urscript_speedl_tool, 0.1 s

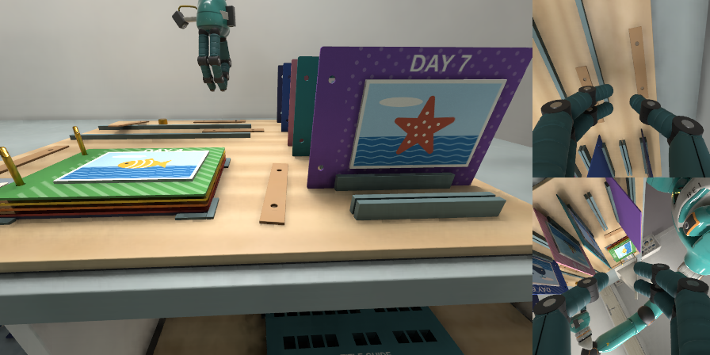R 240 -101 282, -78 59 -21, -9 -44 -89, 28, tips 0 -23 145, 12 22 146, -12 22 147. L -101 15 524, 1 100 0, 19 0 98, 18, tips 0 18 146, 12 -17 147, -12 -17 147. Base. Head 13 25. Camera 898, 0 42 91, 100 0 0

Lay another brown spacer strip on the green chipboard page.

speedl(in_tool([0.000, -0.025, -0.002, 0.27, 0.14, -0.59]), a=5) # right
rq_move(198) # right
set_thumb([0.000, 0.000, 0.000]) # right
set_index([0.000, 0.000, 0.000]) # right
set_middle([0.000, 0.000, 0.000]) # right
speedl(in_tool([0.041, 0.106, -0.005, -0.03, 0.03, -0.61]), a=5) # left
rq_move(218) # left
set_thumb([0.000, 0.000, 0.000]) # left
set_index([0.000, 0.000, 0.000]) # left
set_middle([0.000, 0.000, 0.000]) # left
set_base([0.000, 0.000, 0.00])
set_head([0.00, 0.00])
